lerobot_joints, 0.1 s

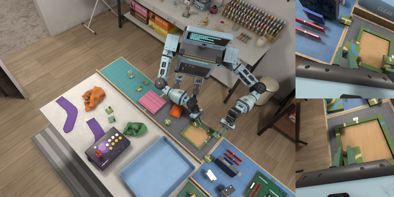R joints 79 5 -73 82 -134 57 12, 534 147 69, 34 56 -75, 86 -51 1, 15. L joints 84 60 -73 100 -121 47 25, 609 313 103, 61 -23 -76, -35 -94 0, 15. Torso joints 443. Base. Camera 1467 -159 1624, -56 -10 -83, -25 97 5
{"right_j1.pos": 79.2, "right_j2.pos": 4.7, "right_j3.pos": -72.7, "right_j4.pos": 82.3, "right_j5.pos": -133.5, "right_j6.pos": 57.3, "right_j7.pos": 12.5, "right_grip.pos": 13, "left_j1.pos": 84.1, "left_j2.pos": 60.1, "left_j3.pos": -72.9, "left_j4.pos": 99.8, "left_j5.pos": -121.1, "left_j6.pos": 46.6, "left_j7.pos": 24.9, "left_grip.pos": 13, "t1.pos": 442.6, "forward.pos": 0.0, "left.pos": 0.0, "turn_left.pos": 0.0}

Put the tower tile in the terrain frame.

{"right_j1.pos": 77.3, "right_j2.pos": 4.4, "right_j3.pos": -73.7, "right_j4.pos": 79.8, "right_j5.pos": -134.6, "right_j6.pos": 54.4, "right_j7.pos": 11.3, "right_grip.pos": 0, "left_j1.pos": 84.1, "left_j2.pos": 60.2, "left_j3.pos": -72.8, "left_j4.pos": 99.9, "left_j5.pos": -121.1, "left_j6.pos": 46.6, "left_j7.pos": 25.0, "left_grip.pos": 0, "t1.pos": 442.6, "forward.pos": -0.1, "left.pos": 0.0, "turn_left.pos": 0.0}
